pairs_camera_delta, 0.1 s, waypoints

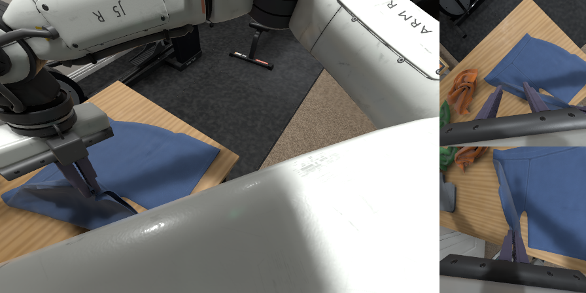R -263 84 329, -21 71 68, 57 -48 67, 4. L -486 7 295, -6 34 94, 95 -28 16, 58. Base. Head -20 60. Camera 1327, 0 -50 -87

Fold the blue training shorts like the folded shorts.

R: position x=-4 y=+5 z=-3 rotation rx=+0.0 ry=-0.5 rz=-0.8 grip=+2 | L: position x=+0 y=+2 z=-1 rotation rx=+0.0 ry=+0.0 rz=+0.1 | base forward=+0 left=+0 turn_left=-0.8 | head pan=+0.4 tilt=-0.1
